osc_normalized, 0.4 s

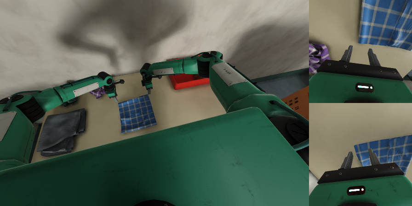R 640 -96 97, -4 0 -100, -100 -4 4, 50. L 631 169 96, -5 -1 -100, -100 0 5, 50. Base. Head -14 60. Camera 122 -16 799, 48 -12 -87, -25 -97 0

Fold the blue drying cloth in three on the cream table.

[0.044, 0.063, -0.186, -0.004, -0.009, 0.078, 0.15, -0.011, -0.056, -0.194, 0.007, 0.001, 0.000, 0.15, 0.000, 0.000, 0.000, 0.000, 0.000]
